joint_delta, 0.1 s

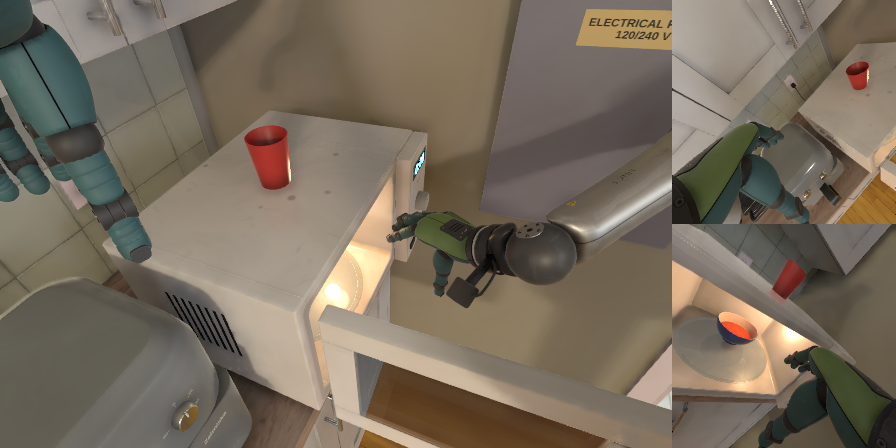R joints 108 2 -107 96 43 -69 100, 571 154 146, 37 10 -92, 90 20 39, 96, tips 15 -12 123, 21 106 124, 4 106 125, -13 107 122, -28 104 102. L joints 0 128 34 77 107 -92 29, 433 493 502, 0 0 -100, -91 -42 0, 96, tips 15 12 123, 21 -106 124, 4 -106 125, -13 -107 122, -28 -104 102. Camera 200 422 630, 71 -26 -65, -41 -91 -8

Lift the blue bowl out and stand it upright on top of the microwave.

R448489461453371587524500t500500500i500500500r500500500
